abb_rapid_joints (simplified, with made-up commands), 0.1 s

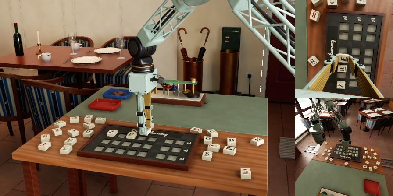R joints 32 48 81 0 52 -28, 792 -479 76, -2 1 -100, 8 100 1, 43. Torso joints 12. Base. Camera 351 854 690, 29 -90 -33, -95 -30 -2
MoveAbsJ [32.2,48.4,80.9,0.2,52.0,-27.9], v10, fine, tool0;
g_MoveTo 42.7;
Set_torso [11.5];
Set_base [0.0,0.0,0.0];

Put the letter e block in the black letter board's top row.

MoveAbsJ [32.0,49.5,80.0,0.3,50.4,-31.7], v150, fine, tool0;
g_MoveTo 33.9;
Set_base [-0.2,0.1,0.0];
